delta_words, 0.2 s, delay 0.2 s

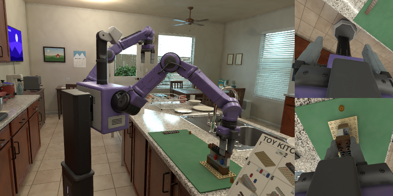R 376 398 865, 0 100 0, -95 0 -31, 30. L 0 -3 1517, 0 100 0, 66 0 -75, 94. Base. Camera 523, 1 18 98, 100 -3 0

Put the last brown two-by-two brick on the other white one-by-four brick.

R down 9 tipaway 0 close 30 L right 0
